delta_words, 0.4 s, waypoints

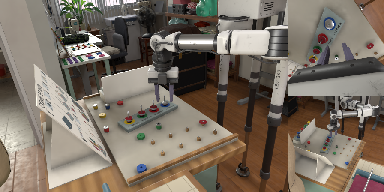R 41 406 804, 0 100 0, 99 1 -17, 41. Base. Camera 501, -4 44 90, 99 10 0

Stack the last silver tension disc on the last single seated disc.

R right 119 down 36 near 77 cw 1 B500500500
